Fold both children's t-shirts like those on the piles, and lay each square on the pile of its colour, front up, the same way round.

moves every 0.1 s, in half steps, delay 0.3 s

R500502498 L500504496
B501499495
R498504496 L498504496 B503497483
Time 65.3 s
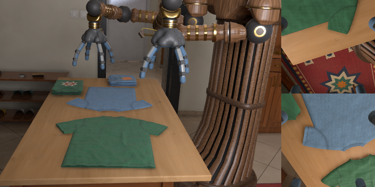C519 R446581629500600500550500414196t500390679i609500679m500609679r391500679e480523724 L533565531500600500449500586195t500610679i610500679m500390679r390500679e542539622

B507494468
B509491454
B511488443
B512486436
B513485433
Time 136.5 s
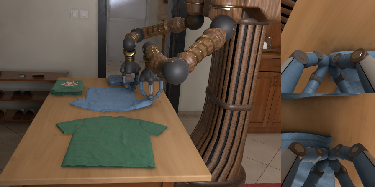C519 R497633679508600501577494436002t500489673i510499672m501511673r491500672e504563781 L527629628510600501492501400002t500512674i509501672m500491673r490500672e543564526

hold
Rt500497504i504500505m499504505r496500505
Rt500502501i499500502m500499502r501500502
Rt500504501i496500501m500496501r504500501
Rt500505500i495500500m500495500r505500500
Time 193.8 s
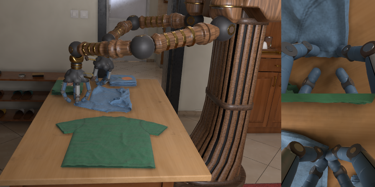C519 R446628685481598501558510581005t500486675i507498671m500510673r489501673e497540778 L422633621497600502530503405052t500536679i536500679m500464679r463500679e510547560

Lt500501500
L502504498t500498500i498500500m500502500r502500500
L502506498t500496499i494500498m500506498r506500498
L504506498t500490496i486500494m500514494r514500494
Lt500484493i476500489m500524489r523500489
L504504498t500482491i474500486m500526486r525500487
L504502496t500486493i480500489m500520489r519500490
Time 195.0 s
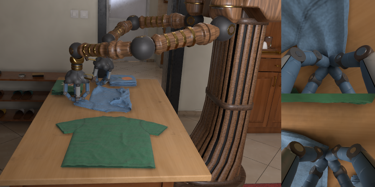C519 R446628685481598501558510581005t500486675i507498671m500510673r489501673e497540778 L423635620497600502530503405004t500514669i510501667m500490667r489501667e510548559

L504506496m500508496r508499497
L506504497t500494498i490498495m500510494r510499495
Lt500493497i488499493m500513493r512499493
L504506496t500492496i487499492m500514492r512499492
Lt500492496i486499492m500515491r513499492
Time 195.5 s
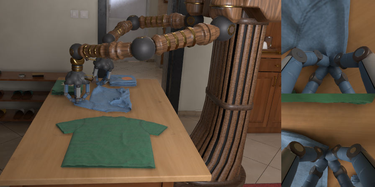C519 R447628685481598501558510581005t500486675i507498671m500510673r489501673e497540778 L423636620497600502530502405003t500513671i509501669m500490670r490501669e511548559

L506506499r514499492
L508506497t500491496i485499491
Lt500491495m500516490
L506508497t500490495i484499490r515499491
L506508497m500517489r515500490
L506508497r516500490
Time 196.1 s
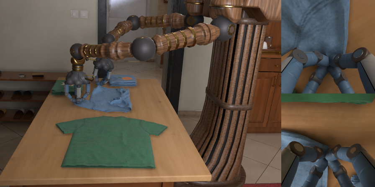C519 R446628685481598501558510581005t500486675i507498671m500510673r489501673e497540778 L424635620496600501530502405002t500512672i509501671m500490671r490501671e511548558

L506508497t500490494i483500489m500518488
L506510497
L508510497r516500489
L508508497m500519488
L506508497
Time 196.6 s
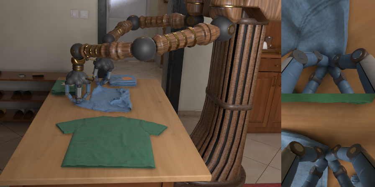C519 R447628685481598501558510581005t500486675i507498671m500510673r489501673e497540778 L424635619496600501530502405002t500511672i509500671m500489672r491500671e511548558

hold
L504508496r517500489
hold
Li482500488
Lt500489494
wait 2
Lt500489493m500520487
hold
L502502498r518500488
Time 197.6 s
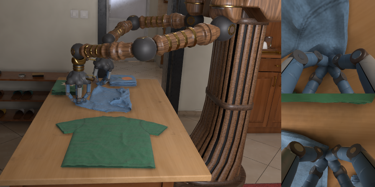C519 R447628685481598501558510581005t500486675i507498671m500510673r489501673e497540778 L425635619496600501530502405001t500511673i509500672m500489673r491500672e512548557

hold
L504502498500500502500
L506496499
L506490499500500504500i481500487
L504486498500500504500t500488492
L506484497500500504500
L508482497500500504500
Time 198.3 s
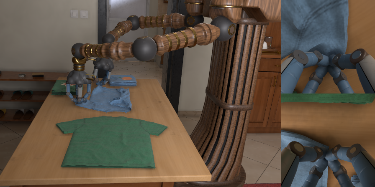C519 R446628685481598501558510581005t500486675i507498671m500510673r489501673e497540778 L426634619496600501530502405001t500511674i509501672m500490673r491500672e512548556

L508482497500500504500
L508486499500500504500t500505505i507499507m500493506r492500507
L506494499m500494506r493500507
Lt500502504i504499505m500496505r495500505
Lt500497501i498500502m500501502r501500502
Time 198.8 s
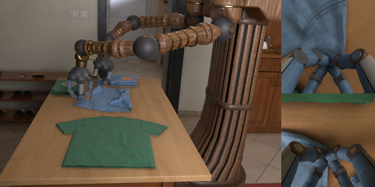C519 R446628685481598501558510581005t500486675i507498671m500510673r489501673e497540778 L427629619491600500529503404002t500512674i509501673m500490673r491500672e514546553

Lt500495500i495500500m500504500r504500500
Lt500495500i494500500m500505500r505500500
L502500498t500495500i494500499m500505500r505500500
Lt500505500i505500499m500496500r496500500
L502498498500500498500t500508499i508500498m500493499r493500499
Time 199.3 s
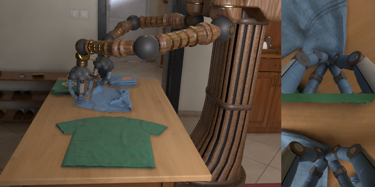C519 R446628685481598501558510581005t500486675i507498671m500510673r489501673e497540778 L427629619491600500530503405006t500512679i512500680m500486679r487500679e514545552

L502496498500500496500t500502499i502500499m500499499r499500499
L502496496500500496500t500504500i505500500m500496500r495500500
L503498494501500494500t500503500i504500500m500496500r496500500
L503500492501500492500t500510500i510500500m500490500r490500500
L503500490499500494500t500513500i514500500m500486500r486500500
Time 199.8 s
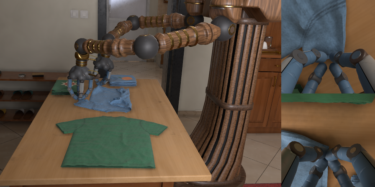C519 R446628685481598501558510581005t500486675i507498671m500510673r489501673e497540778 L427628618493600500530503405013t500516679i516500679m500483679r484500679e514545552

L503502488499500494500t500512500i513500500m500487500r487500500
L503504486
L503506488500500498500
L503506490
Lt500501500
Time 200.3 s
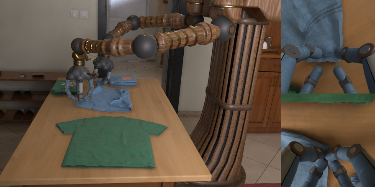C519 R446628685481598501558510581005t500486675i507498671m500510673r489501673e497540778 L428628616499600500530500405042t500531679i531500678m500469679r469500679e512545554

hold
L502500498
hold
L502504498i501500500m500499500
L504510498
L506516499
L506516499
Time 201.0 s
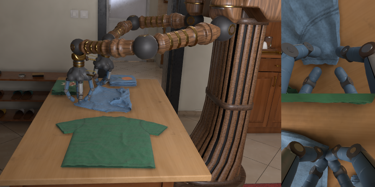C519 R446628685481598501558510581005t500486675i507498671m500510673r489501673e497540778 L428629615500600500530500405047t500534679i533500678m500467679r467500679e513545554

L506514499
hold
hold
hold
L502502498
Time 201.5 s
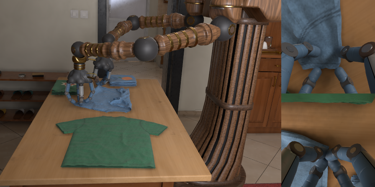C519 R446628685481598501558510581005t500486675i507498671m500510673r489501673e497540778 L429633615500600500530500405048t500534679i534500679m500466679r467500679e513548554

L502504498
L502506498
L502506498
L502506498
hold
hold
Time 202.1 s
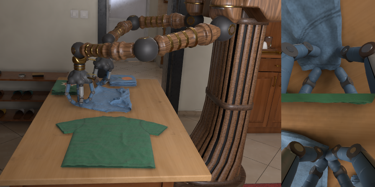C519 R446628685481598501558510581005t500486675i507498671m500510673r489501673e497540778 L429633615500600500530500405048t500534679i534500679m500466679r467500679e513548554

L502504498r499500500
L502506498t500499500r500499500
L504506498t500495498i494500498m500507498r507500498
Lt500488495i484500493m500516493r516500493
L504506500t500482491i474500487m500526487r526500487
L504504500t500481490i473500485m500527485r527500485
L506502501i482500490m500518490r518500490
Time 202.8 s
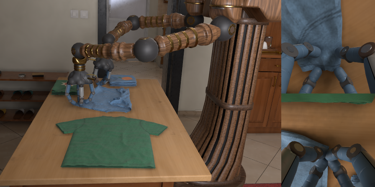C519 R447628685481598501558510581005t500486675i507498671m500510673r489501673e497540778 L429634615500600500530500405041t500530678i531500677m500469678r470500678e514549554

L506502499t500493497i488499494m500512494
L504504498r512499494
L504506498t500492497i489498494m500513493r513499493
L504506498t500491496i488498493r514499492
L504506498i487498493m500514492
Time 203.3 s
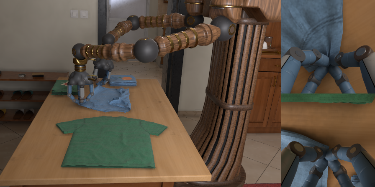C519 R446628685481598501558510581005t500486675i507498671m500510673r489501673e497540778 L430635615500600500530500405008t500515671i512502669m500488670r488501670e514549553

L506506501t500491495i486498492m500515491r515500491
Lt500490495m500516491
L506506499r516500491
Li486498491r516500490
L506506499t500489494i485498491m500517490r517500490
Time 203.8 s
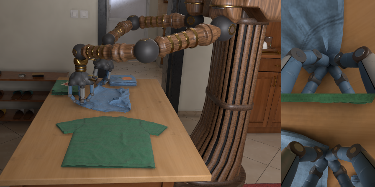C519 R447628685481598501558510581005t500486675i507498671m500510673r489501673e497540778 L430635615500600500530500405007t500514672i511502670m500487671r488500671e514550553

Lr517500489
L506506499
L506508499t500488493i484498490m500518489r518500489
L506508499
hold
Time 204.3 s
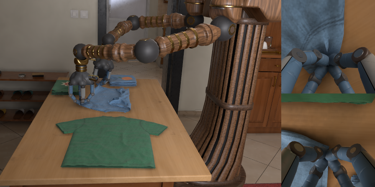C519 R446628685481598501558510581005t500486675i507498671m500510673r489501673e497540778 L431635615500600500530500405007t500514673i511502671m500488672r488500672e514549553

L506508499i483498489m500519488r519500488
L508506499
Lt500487492
L506508499
hold
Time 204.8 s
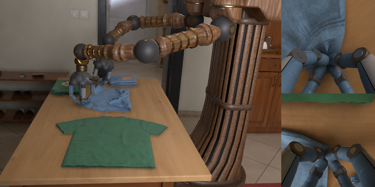C519 R446628685481598501558510581005t500486675i507498671m500510673r489501673e497540778 L431635615499600500530500405007t500514674i511502672m500488672r488500672e514550553

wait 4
L502500498
L504498498500500502500
L506494499500500504500
L506488497502500504500
L506486499502500504500
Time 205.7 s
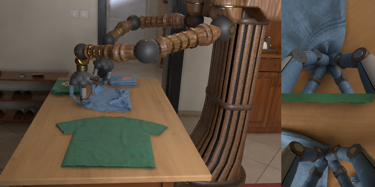C519 R446628685481598501558510581005t500486675i507498671m500510673r489501673e497540778 L432635616500600500530500404006t500514674i511502672m500488672r488500672e515549552

L506484499499500506500
L506482499499500506500
L508482499500500504500
L512482499500500504500
L512482499499500506500
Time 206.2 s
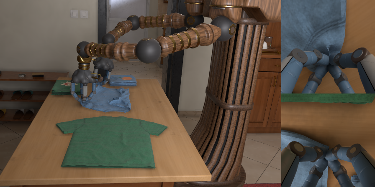C519 R446628685481598501558510581005t500486675i507498671m500510673r489501673e497540778 L433632616495600500530501404007t500514674i511502672m500488673r488500673e516548549

L512482499499500506500
L514482499501500506500e503482490
L516482499502500504500
L516482499500500504500
L516484499
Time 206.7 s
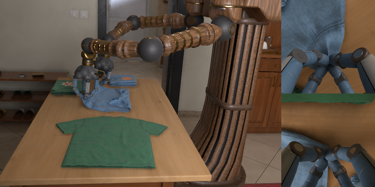C519 R446628685481598501558510581005t500486675i507498671m500510673r489501673e497540778 L435626616490600499530502404007t500514674i511502672m500488673r488500673e518546545

L514486499
L512488499
L512490499
L508494499
hold
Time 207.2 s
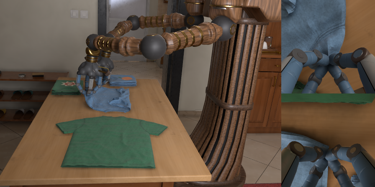C519 R446628685481598501558510581005t500486675i507498671m500510673r489501673e497540778 L439621616487599499530503404007t500514674i511502672m500488673r488500673e521543541

hold
L502502498
L504502498500500502500
R504498500500500502500 L506498499500500504500
R508496501500500504500 L510494499500500504500
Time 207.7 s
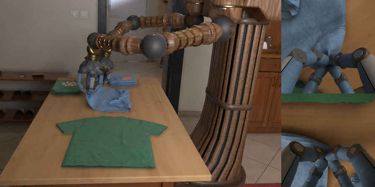C519 R446628685481598501558510581005t500486675i507498671m500510673r489501673e497540778 L440620616487599499529503404007t500514674i511502672m500488673r488500673e521542541

R510494501499500506500 L514492499499500506500
R510494501499500508500 L516492499499498506500
R512494501499500508500 L518492500501500506500
R512494501497500508500 L518492500501500508500
R514494501497500508500 L520494500499500508500
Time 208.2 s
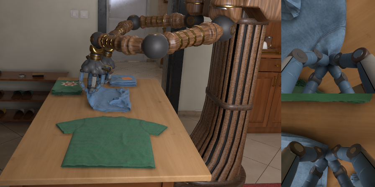C519 R448627685477597501558513581005t500486675i507498671m500510673r489501673e497540780 L442618616483599498530503405006t500514674i511502672m500488673r488500673e522542539

R516496501499500508500 L524494502499500508500
R516496501499502508500 L524494500499500508500e505488492
R516498503499502510500 L524496500499500508500
R516498503499500510500 L526498500499500508500
R518498502499500510500 L528498499499500510500
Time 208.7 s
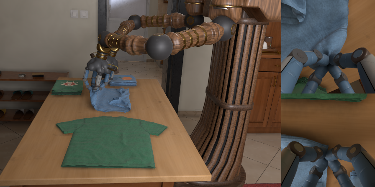C519 R451625686470595499556518581005t500486675i507498671m500510673r489501673e499539784 L447616617476597498529505405006t500514674i511502672m500488673r488500673e526542534

R518498500499500510500 L528500499499500510500
R518500500497500510500 L528502501499500510500
R518502502497500510500 L528504501499500510500
R520502502499500510500 L528506499499500510500
R520502502499500510500 L528506499499500508500e509500491
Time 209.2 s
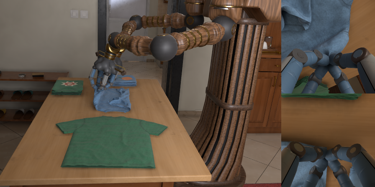C519 R455624687461592498555525580005t500486675i507498671m500510673r489501673e502540787 L454615617467594497529507405006t500514674i511502672m500488673r488500673e530541530

R518504502499502510500 L528508501499500508500e507498493
R516506501499502510500 L528510501499500510500e507502495
R516506499499500512500 L528512501499500510500
R516506499499500512500 L524512500499500510500
R516506499499500510500 L524514498499500508500
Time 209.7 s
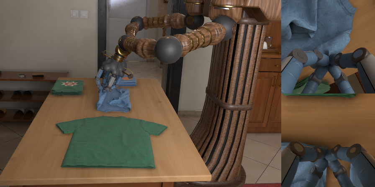C519 R459625687452588497553532579005t500486675i507498671m500510673r489501673e504543790 L461616618459591496528509404006t500514674i511502672m500488673r488500673e534543526

R514506499497500508500 L522514498499500508500m500520487
R512508499497500508500 L520514500499500508500
R512508499 L518514502499500506500
R510508499 L518516500i483498488r520500487
R508508499 L516516499
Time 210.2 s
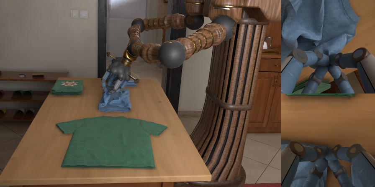C519 R462626688444583495549538578005t500486675i506498671m500510673r489501673e506546792 L467619618451587495527510404006t500514674i511502672m500488673r488500673e538546524

R508506499 L514514499
R508506499 L512512499
R506506499 L510512499
R504504498
hold
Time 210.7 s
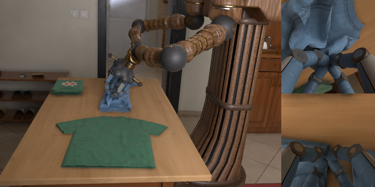C519 R464628688443582494549539578005t500486675i506498671m500510673r489501673e507548792 L471623618450586495527511404006t500514674i510502672m500488673r488500673e539550524

hold
hold
R500502498 L504504498
R496504500 L506506499
R494506499 L506506499
R494508499 L506506499
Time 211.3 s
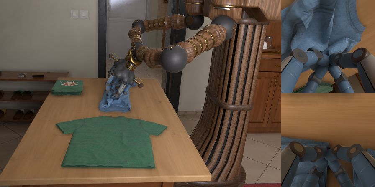C519 R465628688443582494549539578005t500486675i506498671m500510673r489501673e507549792 L471624619450586495527510404006t500514674i510502672m500488673r488500673e540551523

R494506497 L506506499
R494504497 L506506499
hold
hold
hold
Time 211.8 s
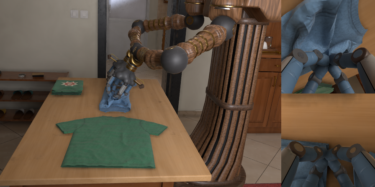C519 R463630688443582494549539578005t500486675i506498671m500510673r489501673e507549792 L473625619450586495527511404006t500514674i510502672m500488673r488500673e540552523

Rt500512493i487502491m500483489r517499489 L504502498t500489493i486498490m500517489r517500489
R504500498t500504498i498502499m500494497r506499497 Lt500498498i497498498m500505497r505500497
R504498498t500489503i517502506m500513504r487499504 L504502498t500511503i514498505m500488504r488500504
Rt500485504i523502507m500519505r482499505 L504502500t500515505i519498507m499483506r482500506e492490503
R502498498t500485503r481500505 L506500501t500515505i520497507m499482506r481499506
R504498498t500496502i508501503m500508503r492500503 Lt500506502i509499503m500491503r490500503
R506498501500502496500t500496500i506500501m500507501r494500501 L506498499500500496500t500504500i506500501m500494501r494500501
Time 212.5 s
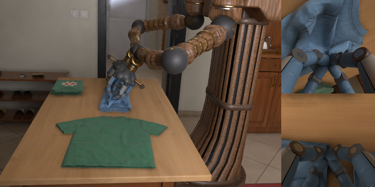C519 R463630688443582494549539578010t500483676i510498673m500513674r487500674e507549792 L473626619450586495527511404011t500517675i513502673m501486674r487501673e541552523

R508496501501502490500 L506494499501500492500i502500500
R510492503501504486500t500497500 L506490501501500488500m500498500
R512490503499504484500 L506488501501500486500
R512486503500504482500 L506484501501500484500
R512484505500504480500i501500500 L506480505501500484500
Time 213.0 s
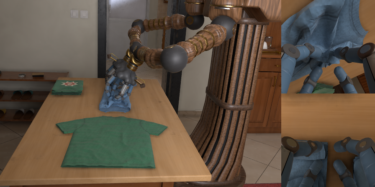C519 R464629688446584495551537578042t500469679i530500679m500531679r469500679e506548792 L474625619452588495527510404043t500531679i532500679m500468679r468500679e540550523

R511482507500506480500 L505478507502500482500
R511482509500506478500 L501474508502500482500
R511478509500506478500 L499472508502500482500
R509474511502506478500 L499470508502500482500e474470518
R509474511502504478500 L499468512504500482500e472466522
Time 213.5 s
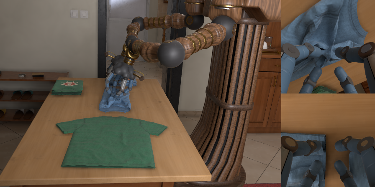C519 R467625690462592497560528575045t500468679i532500679m500533679r468500679e506543793 L476620620466594496529507404044t500532679i532500679m500468679r467500679e536546525

R511474511500504480500 L497468512501500484500e474474520
R509474511499504486500 L497468512501500488500e476478520
R509474511501502490500 L497470512501500492500
R509478511 L497474510500500496500
R505480509 L499478508
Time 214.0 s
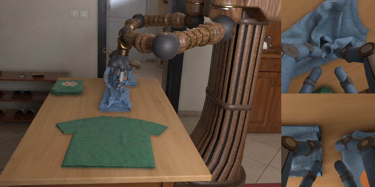C519 R470618693481598499568514572045t500468679i532500679m500533679r468500679e506538794 L476611624482598498530504405044t500532679i532500679m500468679r467500679e531539529

R504490504 L500488504
hold
hold
hold
hold
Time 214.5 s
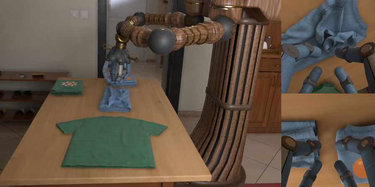C519 R472613696486599499569511571045t500468679i532500679m500533679r468500679e507535796 L475604627486599499530503405044t500532679i532500679m500468679r467500679e528536532

hold
L502502498
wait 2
L490504495500508500500
L477508492500516498500
L471510489500520496500
L469512489498522498500
L467514489498524498500
L467516489498526498500
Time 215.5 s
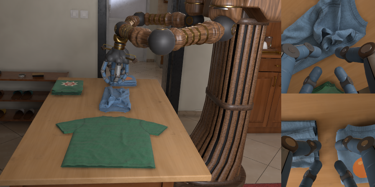C519 R472613696486599499569511571045t500468679i532500679m500533679r468500679e507535796 L472605626487599499524503403044t500532679i532500679m500468679r467500679e528536532

L469518489498530498500e487494515
L469518489498532498500e487492515
L471520489498532496500e487496515
L475522490498532496500
L477524492498532498500
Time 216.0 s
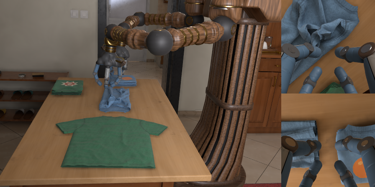C519 R472613696486599499569511571045t500468679i532500679m500533679r468500679e507534796 L463609623491600501499501400044t500532679i532500679m500468679r467500679e526537534

L481524492498534498500
L487524493498534496500
L491522493498532496500
L494524495498532498500
L496524496498530498500e489500515
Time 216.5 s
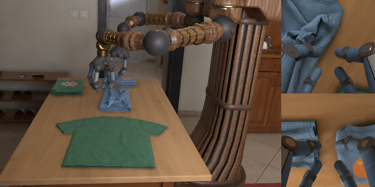C519 R472613696486599499569511571045t500468679i532500679m500533679r468500679e507534796 L455615621495600501467500406044t500532679i532500679m500468679r467500679e523538537

L500520496498526496500e486496517
L502518498498522498500e491496511
L506518499500514500500
L508516499
L508514499
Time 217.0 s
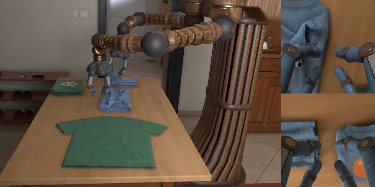C519 R472613696486599499569511571045t500468679i532500679m500533679r468500679e507534796 L453621620500600500441500419044t500532679i532500679m500468679r467500679e521540540

L508510499
L512508499
L516506499
L520504498
L524504500
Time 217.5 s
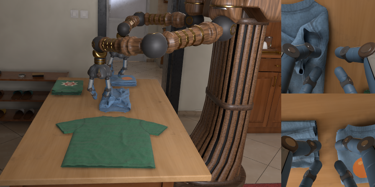C519 R472613696486599499569511571045t500468679i532500679m500533679r468500679e507534796 L455625620500600500436500423044t500532679i532500679m500468679r467500679e521541540

L526506500
L528506501
L528506501
L530506501
L530508501
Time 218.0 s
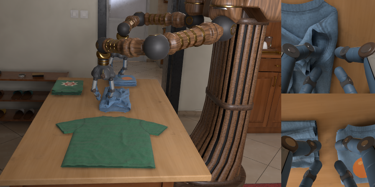C519 R472613696486599499569511571045t500468679i532500679m500533679r468500679e507534796 L460627621500600500436500423044t500532679i532500679m500468679r467500679e524543538

L530508501e500492498
L528506501e500492498
L526506500
L524508500
L520508500
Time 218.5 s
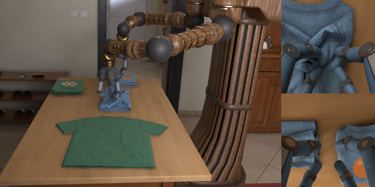C519 R472613696486599499569511571045t500468679i532500679m500533679r468500679e507535796 L468628621500600500436500423044t500532679i532500679m500468679r467500679e526543535

L518510500
L514510499
L510508499
L508508499
hold
